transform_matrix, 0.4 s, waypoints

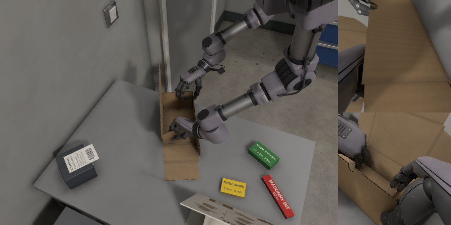R 214 -110 57, 26 33 -91, 94 15 32, 49, tips 16 14 124, 23 78 125, 5 79 125, -11 40 66, -27 38 60. L 318 53 24, 69 0 -73, -12 99 -12, 0, tips 11 -39 124, 21 -51 125, 5 -51 124, -12 -43 55, -28 -41 51. Base. Camera 424 706 1012, -9 -62 -78, -98 21 -5
right matrix: -0.241 0.935 0.260 0.214 0.931 0.148 0.332 -0.110 0.272 0.322 -0.907 0.057; gripper: 0.049; thumb: 0.016 0.014 0.124; index: 0.023 0.078 0.125; middle: 0.005 0.079 0.125; ring: -0.011 0.040 0.066; little: -0.027 0.038 0.060
left matrix: -0.716 -0.122 0.687 0.318 -0.170 0.985 -0.003 0.053 -0.677 -0.119 -0.727 0.024; gripper: 0.000; thumb: 0.011 -0.039 0.124; index: 0.021 -0.051 0.125; middle: 0.005 -0.051 0.124; ring: -0.012 -0.043 0.055; little: -0.028 -0.041 0.051
base: 0.000 0.000 0.000

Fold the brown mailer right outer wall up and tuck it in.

right matrix: -0.398 0.895 0.201 0.210 0.890 0.323 0.321 -0.117 0.222 0.307 -0.926 0.055; gripper: 0.034; thumb: 0.011 0.019 0.124; middle: 0.005 0.074 0.125
left matrix: -0.731 -0.118 0.673 0.317 -0.167 0.986 -0.009 0.052 -0.662 -0.119 -0.740 0.008; thumb: 0.021 -0.076 0.104; index: 0.019 -0.033 0.116; middle: 0.005 -0.035 0.114; ring: -0.012 -0.043 0.056; little: -0.028 -0.041 0.050
